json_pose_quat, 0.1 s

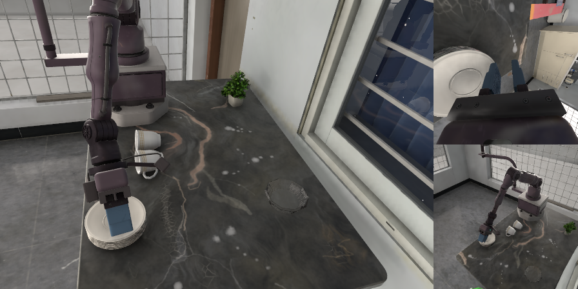R 540 -81 824, 70 6 -71, 70 6 71, 24. Camera 911 -66 1302, -73 31 -61, 33 94 9
{"arm": {"position": [0.540, -0.081, 0.824], "rotation": [0.259, 0.623, 0.682, 0.282], "gripper": 0.024}}

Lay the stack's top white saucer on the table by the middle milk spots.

{"arm": {"position": [0.542, -0.081, 0.819]}}
